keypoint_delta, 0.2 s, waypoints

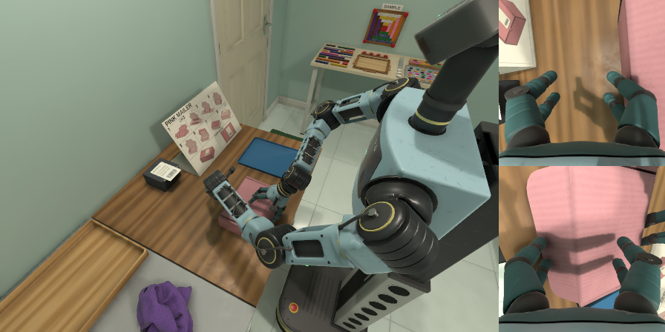R 63 802 539, -46 89 7, -79 -44 44, 99, tips 18 -58 131, 19 57 131, -19 57 131, -19 -57 131. L -116 803 630, -4 84 54, 78 36 -51, 69, tips 19 42 131, 19 -42 131, -19 -43 131, -19 43 131. Base. Camera 1636, 0 72 69, 100 0 0

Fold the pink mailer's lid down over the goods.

R523505490490501504489486507t500500500m500500500r500501501 L500500500504502498497499502t500500500i500500500m500500500r500501500 B500500500
